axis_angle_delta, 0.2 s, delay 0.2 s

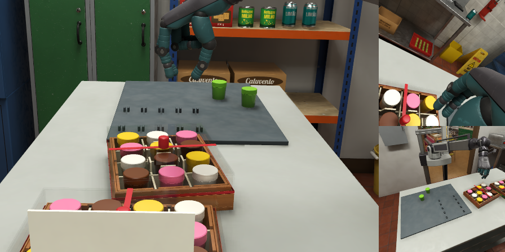R 766 289 1073, -1 -2 -100, 97 -22 0, 26, tips 15 27 121, 24 69 122, 6 68 123, -9 32 76, -18 31 68. Base. Camera 669 1034 1240, 11 -94 -33, -99 -12 3

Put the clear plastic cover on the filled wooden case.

position: -1.4 -0.5 0.0; rotation: -0.43 0.90 -0.05 0.2; gripper: 2.7; thumb: 0.0 0.0 0.0; index: 0.0 -0.1 0.0; middle: 0.0 0.0 0.0; ring: 0.0 0.0 0.1; little: 0.0 0.1 0.2
base: 0.0 0.0 0.0
